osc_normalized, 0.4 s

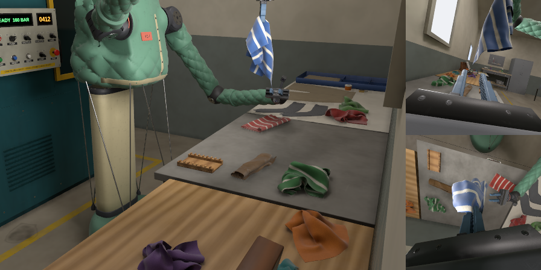R 722 11 1338, 0 0 -100, -51 86 0, 3. L 754 150 1016, 21 -92 32, -97 -22 0, 29. Base. Camera 1350 -1549 1393, -47 82 -32, 86 51 2

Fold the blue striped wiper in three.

[0.004, 0.006, 0.000, 0.000, -0.012, -0.292, 0.90, 0.025, -0.111, -0.020, -0.020, -0.001, 0.021, 0.48, 0.000, 0.000, 0.000]
